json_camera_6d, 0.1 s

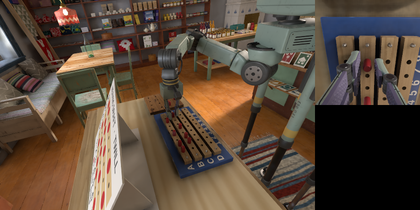R 69 36 676, 11 84 54, 96 -23 17, 23. Base. Camera 472, -11 -83 -54
{"arm": {"position": [0.069, 0.036, 0.676], "rotation": [-0.267, -0.495, 0.827, 0.957, -0.234, 0.169], "gripper": 0.023}, "base": [0.000, 0.000, 0.000]}

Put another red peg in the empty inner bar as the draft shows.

{"arm": {"position": [0.069, 0.034, 0.675], "rotation": [-0.267, -0.497, 0.826, 0.958, -0.232, 0.170], "gripper": 0.023}, "base": [0.000, 0.000, 0.000]}
